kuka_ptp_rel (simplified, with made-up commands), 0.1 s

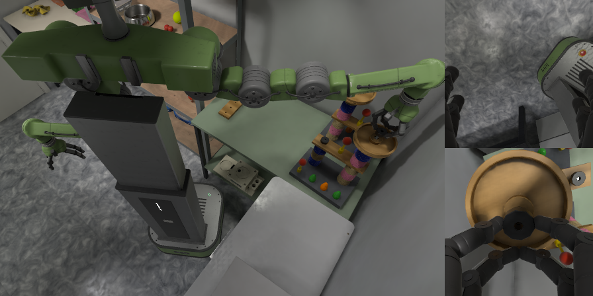R joints 90 80 9 19 129 136 -4, 86 -836 1164, 0 0 -100, 73 68 0, 29, tips 19 -22 146, 18 23 146, -18 6 141, -18 -6 141. L joints 102 -18 29 95 130 135 148, 11 507 842, 0 0 -100, 51 -86 0, 126, tips 18 74 147, 18 -74 147, -18 -74 147, -18 74 147. Torso joints 776. Base. Camera -546 -357 1942, 53 9 -84, 12 -99 -3

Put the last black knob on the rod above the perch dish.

R: PTP_REL {A1 0.00, A2 -0.53, A3 0.17, A4 0.31, A5 0.07, A6 -0.10, A7 0.07}
R: GRIP(13.9)
